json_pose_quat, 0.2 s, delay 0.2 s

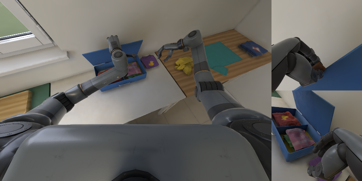R 650 -205 209, -14 25 -96, 55 82 13, 33, tips 17 22 123, 26 71 125, 6 72 125, -15 72 121. L 660 136 312, 66 25 -71, -67 -24 -70, 3, tips 17 -36 122, 24 -55 124, 6 -55 124, -14 -57 120. Base. Head 0 63. Camera 113 0 715, 45 0 -89, 0 -100 0
{"right": {"position": [0.650, -0.205, 0.209], "rotation": [0.106, -0.281, -0.948, -0.100], "gripper": 0.033, "thumb": [0.017, 0.022, 0.123], "index": [0.026, 0.071, 0.125], "middle": [0.006, 0.072, 0.125], "ring": [-0.015, 0.072, 0.121]}, "left": {"position": [0.660, 0.136, 0.312], "rotation": [0.314, -0.758, 0.530, -0.215], "gripper": 0.003, "thumb": [0.017, -0.036, 0.122], "index": [0.024, -0.055, 0.124], "middle": [0.006, -0.055, 0.124], "ring": [-0.014, -0.057, 0.120]}, "base": [0.000, 0.000, 0.000], "head": [-0.002, 1.099]}

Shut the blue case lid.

{"right": {"thumb": [0.017, 0.021, 0.124], "index": [0.026, 0.072, 0.125], "middle": [0.006, 0.072, 0.124]}, "left": {"position": [0.634, 0.126, 0.296], "rotation": [0.313, -0.758, 0.531, -0.214], "gripper": 0.000, "thumb": [0.018, -0.044, 0.120], "index": [0.024, -0.051, 0.123], "middle": [0.006, -0.053, 0.123]}}
